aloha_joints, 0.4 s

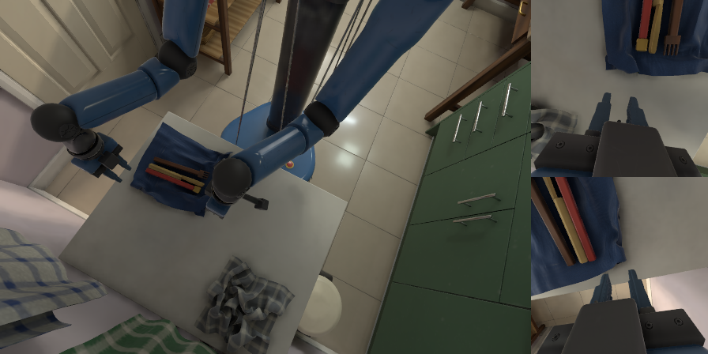R joints 11 23 89 9 -109 -98, 571 -274 842, 7 14 -99, 100 0 7, 30. L joints -21 17 99 5 -106 -68, 526 24 853, 14 -14 -98, -99 1 -14, 29. Torso joints 635. Base. Camera 605 140 1521, -30 -6 -95, -45 89 8
[-0.370, 0.305, 1.727, 0.079, -1.850, -1.187, 0.31, 0.187, 0.399, 1.552, 0.164, -1.905, -1.704, 0.32, 0.635, 0.000, 0.000, 0.000]

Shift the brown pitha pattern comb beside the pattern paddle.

[-0.369, 0.304, 1.730, 0.080, -1.851, -1.188, 0.31, 0.152, 0.369, 1.603, 0.143, -1.927, -1.691, 0.29, 0.635, 0.000, 0.000, 0.000]
